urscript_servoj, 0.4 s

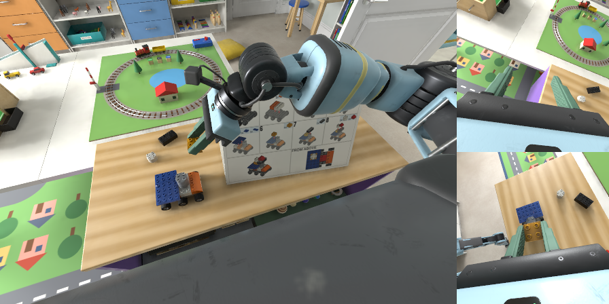R joints 104 40 -77 118 -91 58 -6, 448 -24 214, 8 64 -76, 99 -14 -1, 30. L joints 76 82 -43 129 -129 71 59, 515 415 261, 73 13 -68, 18 -98 1, 74. Torso joints 410. Base. Camera 181 -22 544, 54 -17 -82, -30 -95 0
servoj([1.8173, 0.7065, -1.3491, 2.0652, -1.5921, 1.0205, -0.1072]) # right
rq_move(185) # right
servoj([1.3336, 1.4363, -0.7580, 2.2490, -2.2524, 1.2435, 1.0293]) # left
rq_move(84) # left
set_torso([0.410])
set_base([0.000, 0.000, 0.0000])

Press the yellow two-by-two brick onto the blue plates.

servoj([1.7638, 0.4767, -1.4214, 1.8957, -1.6859, 0.9752, -0.1453]) # right
rq_move(255) # right
servoj([1.3348, 1.4370, -0.7568, 2.2503, -2.2510, 1.2437, 1.0292]) # left
set_base([0.000, 0.000, -0.0003])
